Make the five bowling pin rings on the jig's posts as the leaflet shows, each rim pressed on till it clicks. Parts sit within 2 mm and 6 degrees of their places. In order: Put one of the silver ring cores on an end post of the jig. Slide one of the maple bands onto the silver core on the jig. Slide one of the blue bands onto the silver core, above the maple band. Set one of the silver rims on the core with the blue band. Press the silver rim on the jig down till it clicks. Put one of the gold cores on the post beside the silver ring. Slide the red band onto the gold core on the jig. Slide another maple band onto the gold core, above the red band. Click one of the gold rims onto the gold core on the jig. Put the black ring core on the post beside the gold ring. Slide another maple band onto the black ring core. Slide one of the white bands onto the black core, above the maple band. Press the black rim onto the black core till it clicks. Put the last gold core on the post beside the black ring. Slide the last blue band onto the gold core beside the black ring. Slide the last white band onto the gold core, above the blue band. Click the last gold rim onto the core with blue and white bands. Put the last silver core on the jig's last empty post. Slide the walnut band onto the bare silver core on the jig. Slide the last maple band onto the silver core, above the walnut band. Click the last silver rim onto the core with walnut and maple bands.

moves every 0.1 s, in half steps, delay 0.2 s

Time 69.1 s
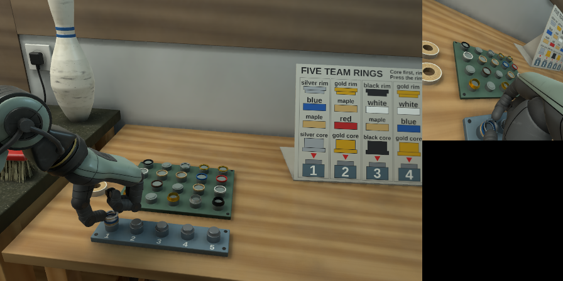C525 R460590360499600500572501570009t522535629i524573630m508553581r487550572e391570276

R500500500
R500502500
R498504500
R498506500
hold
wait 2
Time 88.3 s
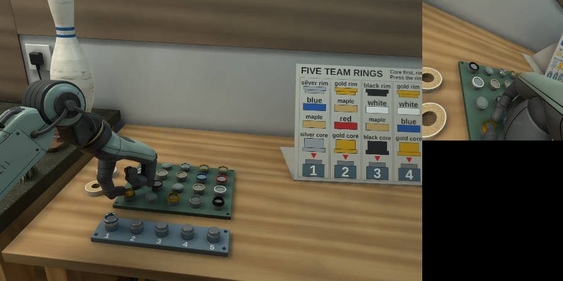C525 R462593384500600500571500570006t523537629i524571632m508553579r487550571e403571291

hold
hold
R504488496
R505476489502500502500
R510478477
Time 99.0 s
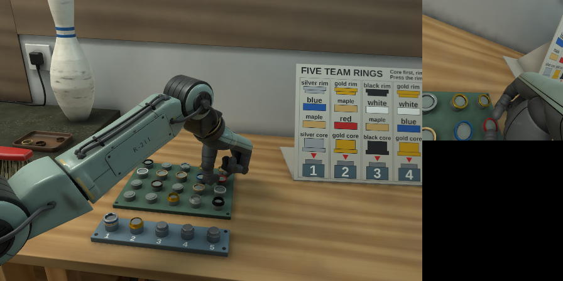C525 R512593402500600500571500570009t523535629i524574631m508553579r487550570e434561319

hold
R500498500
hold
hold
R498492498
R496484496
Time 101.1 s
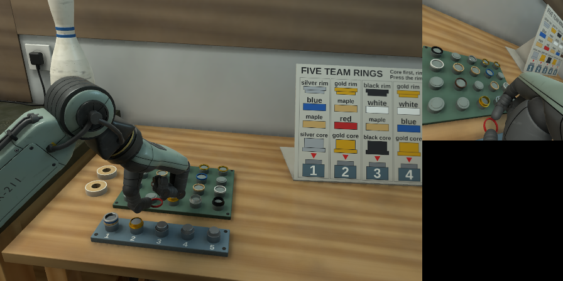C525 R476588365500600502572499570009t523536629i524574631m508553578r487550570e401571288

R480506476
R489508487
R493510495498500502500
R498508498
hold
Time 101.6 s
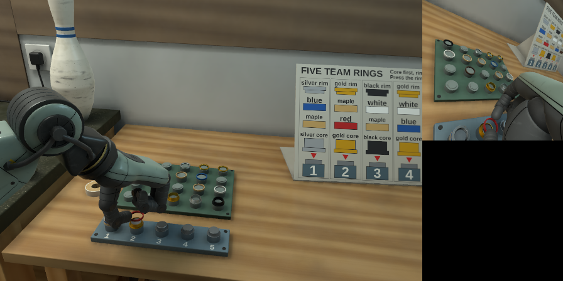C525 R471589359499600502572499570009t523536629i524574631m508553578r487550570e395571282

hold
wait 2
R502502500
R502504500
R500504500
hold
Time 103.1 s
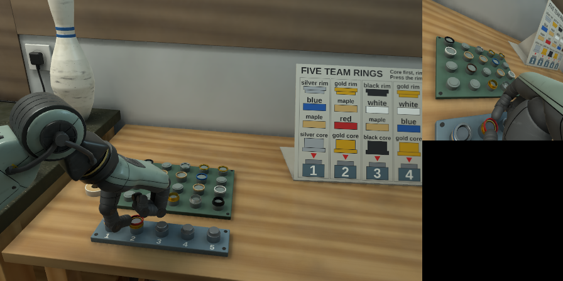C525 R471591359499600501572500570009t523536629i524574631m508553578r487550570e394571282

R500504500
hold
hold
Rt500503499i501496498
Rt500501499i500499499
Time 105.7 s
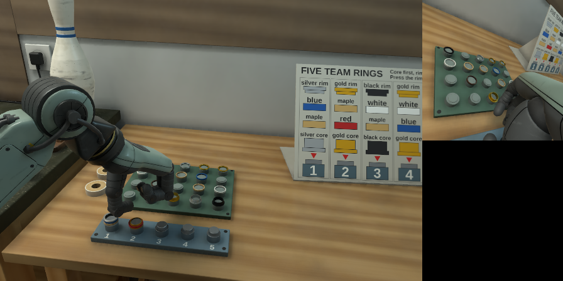C525 R472587368499600501572500570019t522529629i523583630m508552590r487549580e401571288

R509496586
R508498582
R508502576500500498500
R507504568
R506504560
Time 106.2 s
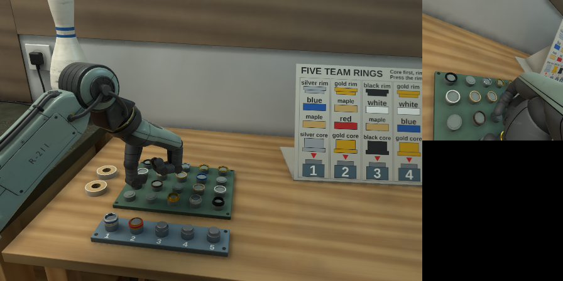C525 R474587392500600500572500570019t522529629i523583630m508552590r487549580e413569305

R504506544
R503510530
R502514516
R501514508
R500510502
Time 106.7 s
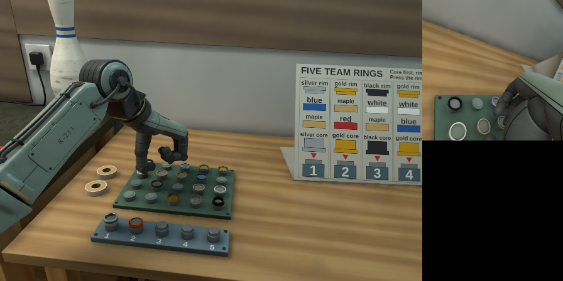C525 R476589404500600500572500570019t522529629i523583630m508552590r487549580e416567312

hold
hold
hold
R500506500
R500510500
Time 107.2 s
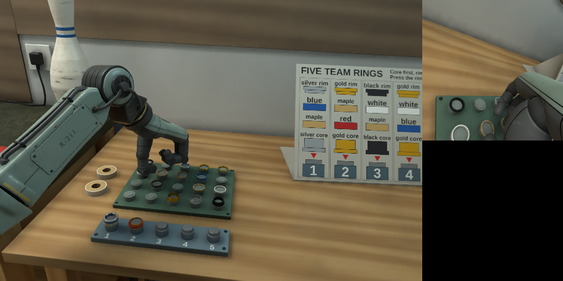C525 R476591405500600500572499570019t522529629i523583630m508552590r487549580e416567312

R500514500
R500514500
R500508500
hold
R500500500
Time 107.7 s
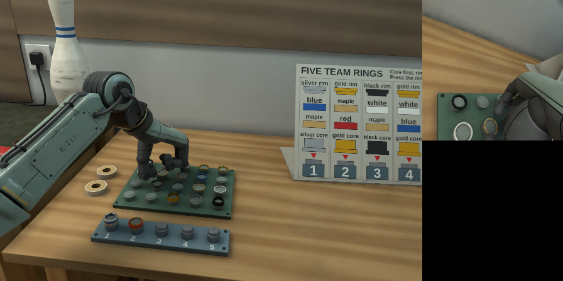C525 R476594406500600500572500570019t522529629i523583630m508552590r487549580e415567312

hold
Rt500501500i500498500
Rt500505500i500495500
hold
Ri500495500
Ri500495500
Rt500501500i500495500
Rt500502500i500495500
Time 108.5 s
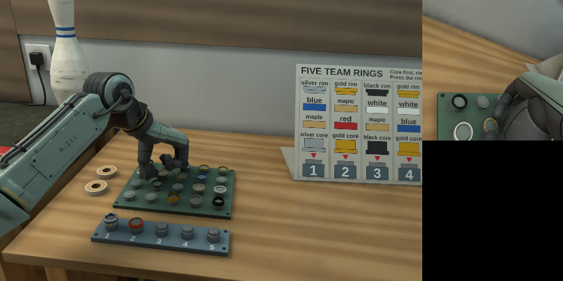C525 R476594406500600500572499570012t522534629i523577631m508552590r487549580e415567311

Rt500503500i500495500
Rt500499499i500499499
Rt501502498i501497498m500500498r500500498
Rt501503498m500499496r500500496
Rt501504499i501496499
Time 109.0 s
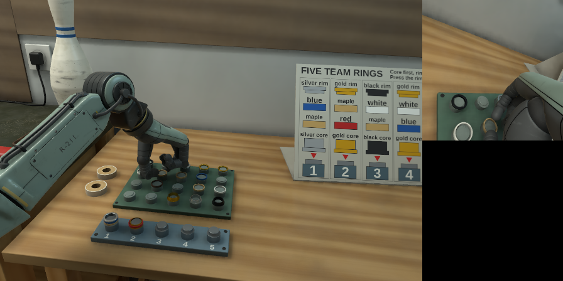C525 R476594406500600500572499570009t522535629i524573631m508552589r487549580e415567312

Ri500495498m500500496r500500496
Rm500500496r500500497
Rm500500496r500500497
R500498500m500500496r500501497
R500488498
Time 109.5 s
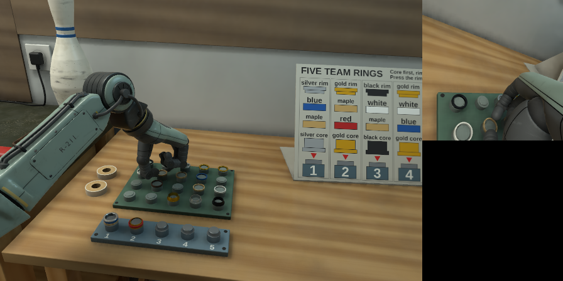C525 R476594406500600500572499570008t522535629i524574631m508552582r487549573e415567311

R500478496i501495498m500501497r500501497
R499476486
R495480474
R496486460
R497490446
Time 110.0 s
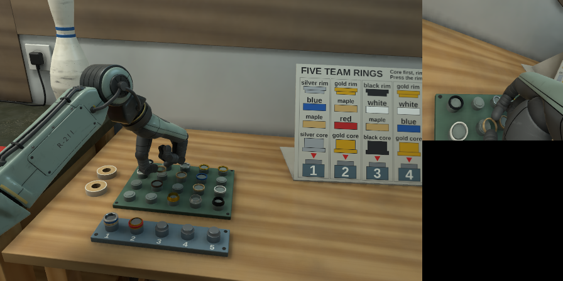C525 R476590403500600501572499570009t522535629i524574631m508553578r487550570e415567311

R495492434
R494492424
R496494416
R497496412
R494502416
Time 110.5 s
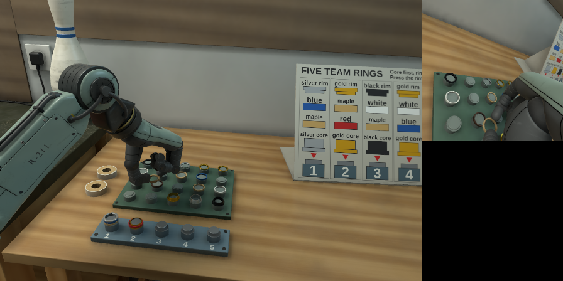C525 R474587384501600501572499570009t522535629i524574631m508553578r487550570e409570298

R492506420
R493506430498500502500
R494506444
R496506458
R497508468
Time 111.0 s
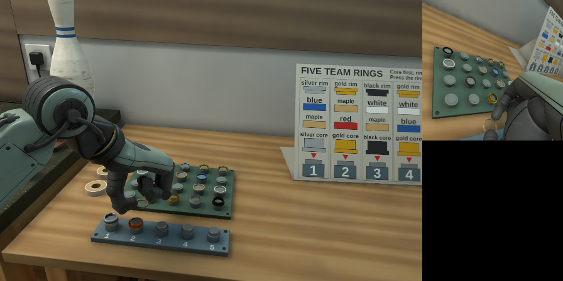C525 R472588363500600501572499570009t522535629i524574631m508553578r487550570e399571285

R498510482500500500500
R499512492
hold
R500502500
hold
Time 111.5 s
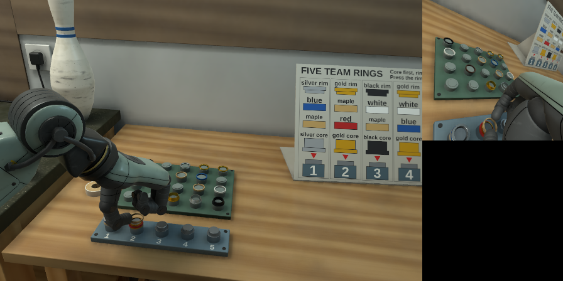C525 R471590359500600501572500570009t522535629i524574631m508553578r487550570e395571282

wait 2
R498500500
R498502500
R500504498
R500506498
R500506500
hold
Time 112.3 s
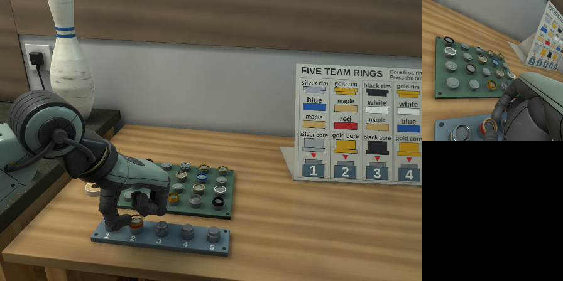C525 R471590359500600501572500570009t522535629i524574631m508553578r487550570e395571282

hold
hold
Rt500501499i501498498
Rt500499500i500499500
Ri500501500
Rt500499500
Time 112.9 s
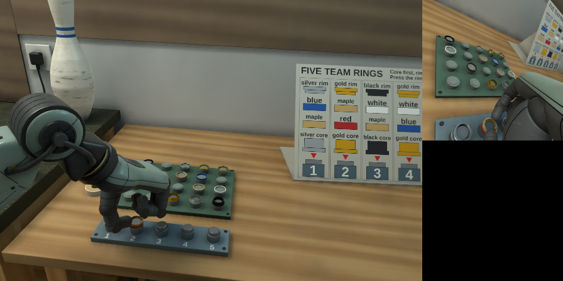C525 R471591359500600501572500570009t522535629i524574631m508553578r487550570e394571282

Rt500498500i499504500m500500502r500500502
Rt500495500i499507499m500500506r500499505
Rt500494500i499508500m500500507r500499507
Rt500497500m500500507r500499506
Ri500502500m500500505r500499505
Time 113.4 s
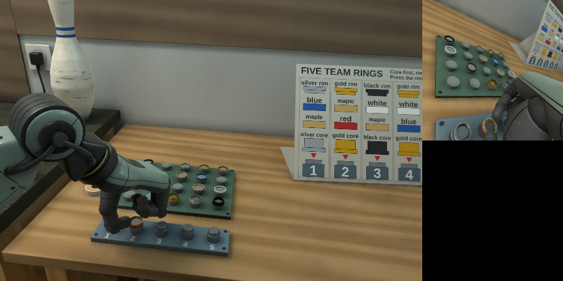C525 R471591359500600501572500570014t522532629i523578631m508552581r487550572e394571282

hold
Rm500500502
hold
hold
R500492500
R500486504
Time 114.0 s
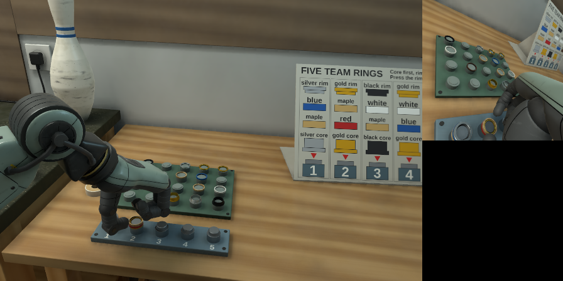C525 R471591359500600501572500570019t522529629i523583631m508552589r487548579e394571282

R505484512
R510488519
R515490529
R520492540
R527496552
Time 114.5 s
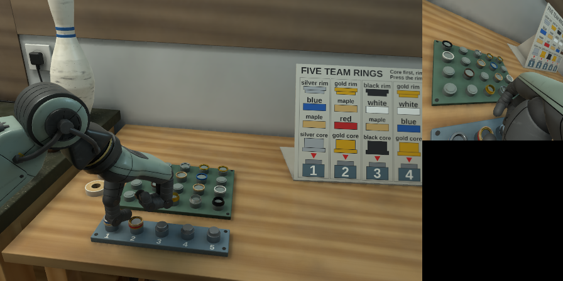C525 R473588363500600501572500570019t522529629i523583631m508552589r487548579e399571286

R532496559
R537496571
R540496578500500498500
R542498582
R543500586
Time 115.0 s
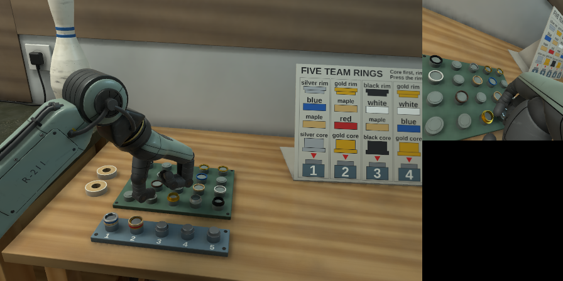C525 R483587380500600500572500570019t522529629i523583631m508552589r487548579e412570300

R543500584
R538500583
R538502575
R535502565
R530504555
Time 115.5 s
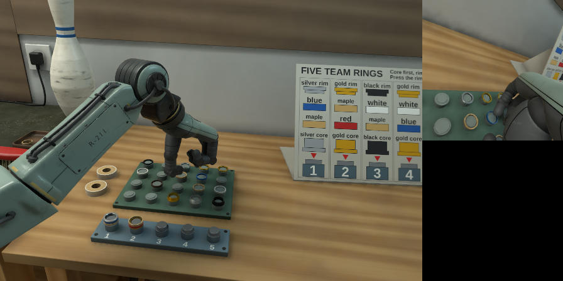C525 R494587403500600499572501570019t522529629i523583631m508552589r487548579e425564317

R525506546
R517508532
R512508521
R507512511
R503514506
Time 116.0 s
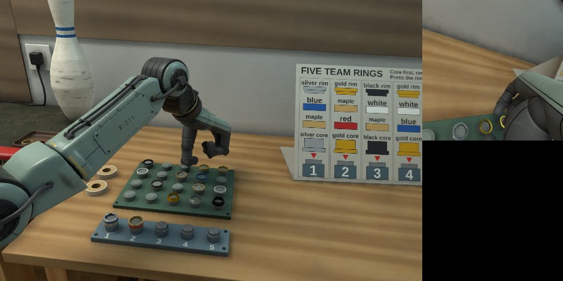C525 R500589414500600500572500570019t522529629i523583631m508552589r487548579e430560325

R500510500
hold
hold
R500500500
hold
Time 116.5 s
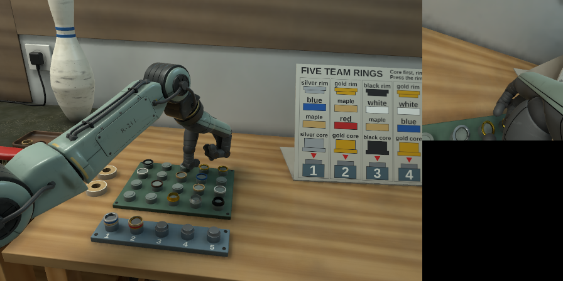C525 R501591415500600500572500570019t522529629i523583631m508552589r487548579e431559325

R502506500
R502512500
R502514500
R502512500
R500508498
hold
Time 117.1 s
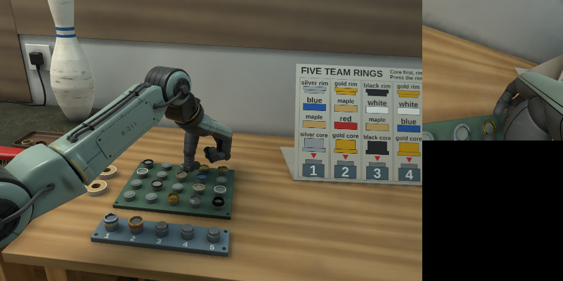C525 R501593415500600500572500570019t522529629i523583631m508552589r487548579e431559325

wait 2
Rt500502500i500498500
Rt500505500i501495500
hold
Rt500504500i501495500
Ri500495500
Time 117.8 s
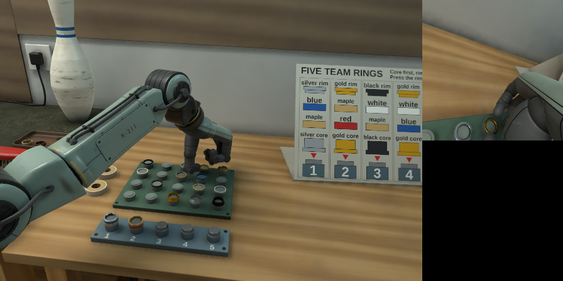C525 R501594414500600500572499570015t522532629i523579631m508552589r487548579e430560324

Ri500495500
Rt500502500i500495500
Rt500499500i500499500
Rt500501498i500498498m500500499r500501499
Rt500503498i501497498m500500496r500500496
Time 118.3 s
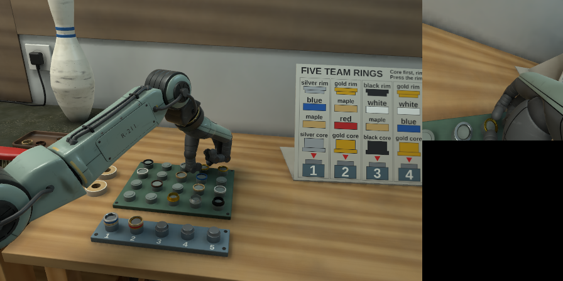C525 R501594414500600500572499570009t522535630i524574631m508552589r487548579e430560324

hold
Rt500504499i501496499m500500496r500500496
Rm500500496r500500497
Rm500500496r500500497
Rm500500496r500501497
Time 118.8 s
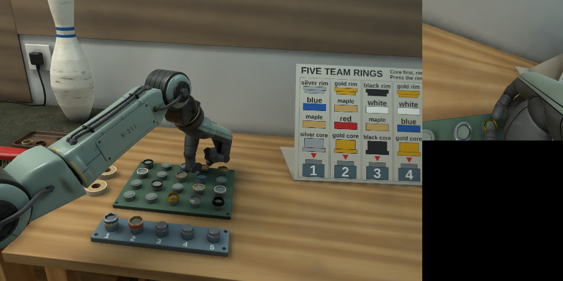C525 R501594414500600500572499570009t522535629i524574631m508552584r487548574e430560324

hold
R500496500m500501497r500501498
R500492500
R500490500r500501498
R500492500
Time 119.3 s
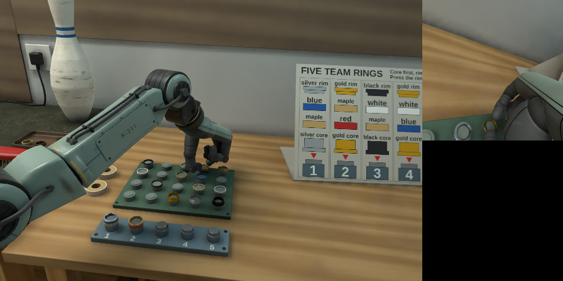C525 R501594414500600500572500570009t522535629i524574631m508553579r487549571e430560324

hold
R500498500
hold
hold
R500492498
R500484496
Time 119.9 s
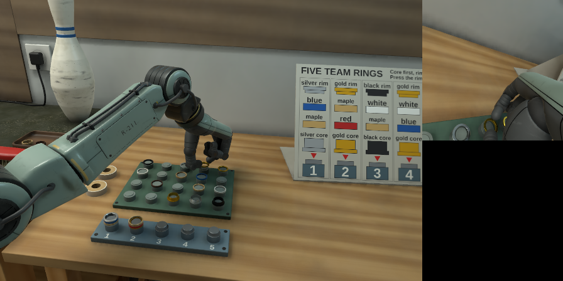C525 R501592414500600500572500570009t522535629i524574631m508553578r487550569e431559325

R495480490
R490484481
R483488470
R476492460
R471496447
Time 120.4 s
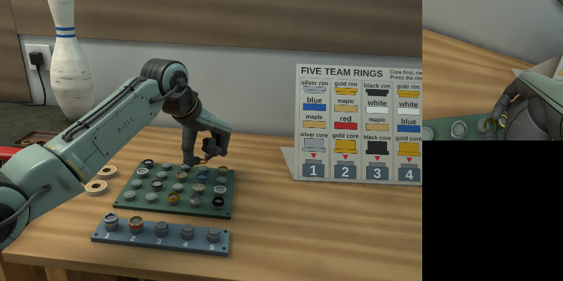C525 R500588411501600501572499570009t522535629i524574631m508553578r487550569e430560324

R468498437
R463498429
R458500424
R456500420500500502500
R453500416
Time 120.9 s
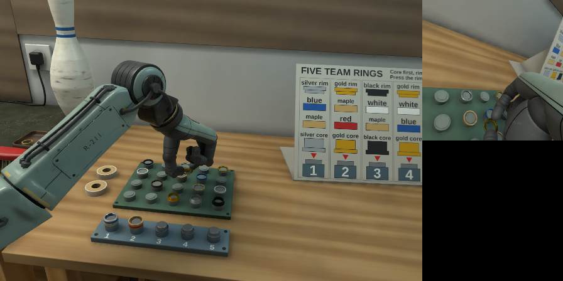C525 R491587395501600501572499570009t522535629i524574631m508553578r487550569e422566312

R453500416
R456502418
R458504424500500502500
R463504433
R472506444
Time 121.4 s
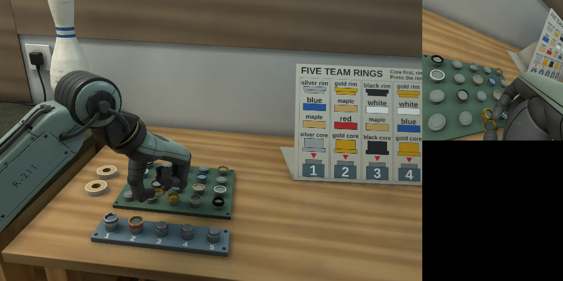C525 R477587371500600502572498570009t522535629i524574631m508553578r487550569e404571291

R480508456
R485506467
R488506479
R493508489
R497510494
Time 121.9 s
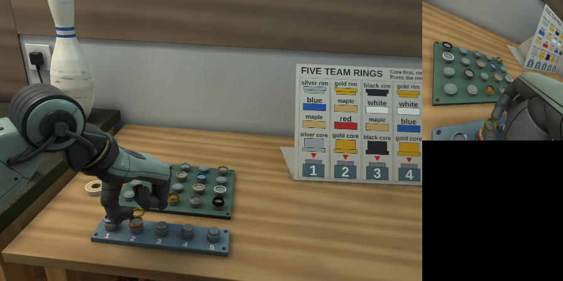C525 R472588360500600502572498570009t522535629i524574631m508553578r487550569e396571283

R500506498
hold
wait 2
R502500502
R502502500
R502504500
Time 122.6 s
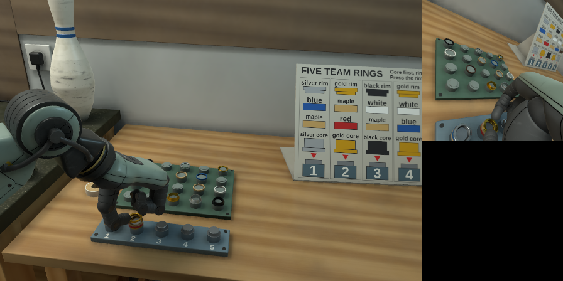C525 R471590359500600502572499570009t522535629i524574631m508553578r487550569e394571282

hold
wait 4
R500502500
R498504500
hold
hold
